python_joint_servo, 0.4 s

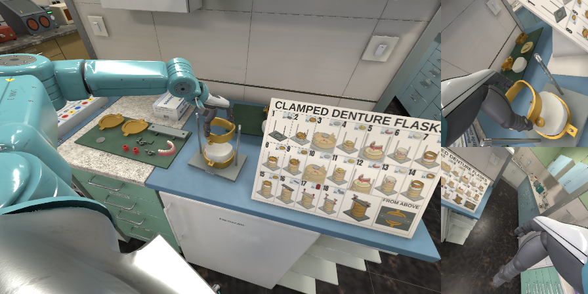R joints 78 109 -19 112 112 -101 15, 251 -467 434, 0 0 -100, 100 1 0, 96, tips 15 -12 123, 21 106 124, 4 106 125. L joints 97 78 -101 110 68 -49 32, 489 381 130, 1 0 -100, -99 14 -1, 86, tips 16 0 124, 23 -104 125, 6 -98 125. Torso joints 374. Base. Head 40 44. Camera 109 53 524, 55 46 -70, 64 -77 0
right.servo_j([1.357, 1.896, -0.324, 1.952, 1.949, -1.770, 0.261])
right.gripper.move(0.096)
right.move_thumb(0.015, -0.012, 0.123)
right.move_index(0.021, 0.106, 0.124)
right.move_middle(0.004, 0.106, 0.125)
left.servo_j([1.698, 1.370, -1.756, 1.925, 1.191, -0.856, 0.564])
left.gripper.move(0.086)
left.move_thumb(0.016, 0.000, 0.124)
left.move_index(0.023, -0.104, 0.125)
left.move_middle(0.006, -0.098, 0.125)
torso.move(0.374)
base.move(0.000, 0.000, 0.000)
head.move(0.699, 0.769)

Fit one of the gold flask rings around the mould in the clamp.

right.servo_j([1.359, 1.897, -0.326, 1.952, 1.950, -1.769, 0.260])
left.servo_j([1.659, 1.420, -1.761, 2.091, 1.064, -0.883, 0.724])
left.gripper.move(0.071)
left.move_thumb(0.016, -0.030, 0.122)
left.move_index(0.023, -0.091, 0.128)
left.move_middle(0.007, -0.081, 0.125)
